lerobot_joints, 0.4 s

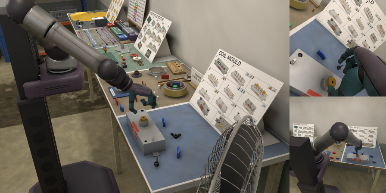R joints 111 50 57 112 -3 16 -73, 346 -361 118, 10 -8 -99, 100 2 10, 40, tips 15 9 118, 15 85 121, 6 43 75, -10 41 66, -22 39 60. Torso joints 695. Base. Camera 46 -1335 706, 26 85 -46, 95 -32 -4
{"j1.pos": 110.9, "j2.pos": 50.3, "j3.pos": 56.9, "j4.pos": 111.9, "j5.pos": -3.2, "j6.pos": 16.1, "j7.pos": -73.0, "grip.pos": 42, "thumb_x.pos": 15.5, "thumb_y.pos": 8.8, "thumb_z.pos": 118.3, "index_x.pos": 15.2, "index_y.pos": 85.3, "index_z.pos": 120.7, "middle_x.pos": 6.0, "middle_y.pos": 43.2, "middle_z.pos": 74.8, "ring_x.pos": -9.7, "ring_y.pos": 40.6, "ring_z.pos": 65.8, "little_x.pos": -21.5, "little_y.pos": 39.2, "little_z.pos": 59.6, "t1.pos": 694.8, "forward.pos": 0.0, "left.pos": 0.0, "turn_left.pos": 0.0}

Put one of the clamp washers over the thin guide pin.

{"j1.pos": 93.8, "j2.pos": 43.9, "j3.pos": 53.8, "j4.pos": 117.8, "j5.pos": -0.3, "j6.pos": 7.4, "j7.pos": -64.5, "grip.pos": 20, "thumb_x.pos": 16.1, "thumb_y.pos": 21.6, "thumb_z.pos": 106.4, "index_x.pos": 16.3, "index_y.pos": 73.1, "index_z.pos": 107.1, "middle_x.pos": 6.0, "middle_y.pos": 43.2, "middle_z.pos": 74.7, "ring_x.pos": -9.7, "ring_y.pos": 40.6, "ring_z.pos": 65.5, "little_x.pos": -21.0, "little_y.pos": 39.0, "little_z.pos": 59.6, "t1.pos": 694.8, "forward.pos": 0.0, "left.pos": 0.0, "turn_left.pos": 0.0}
